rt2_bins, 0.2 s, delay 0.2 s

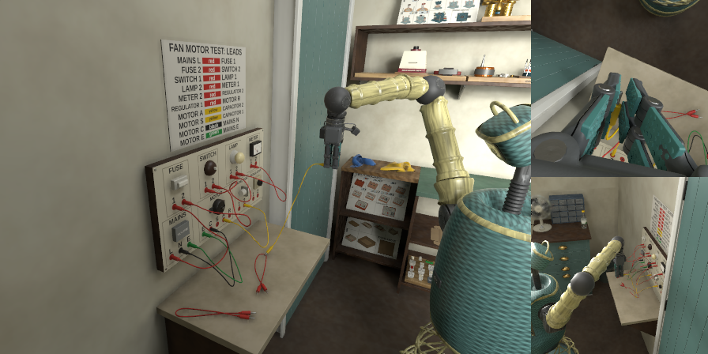R 555 -208 1157, -1 -13 -99, 21 97 -13, 10. Base. Camera 617 921 1500, 15 -93 -34, -99 -17 2

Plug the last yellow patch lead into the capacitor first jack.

0 125 124 147 125 128 143 255 128 128 128
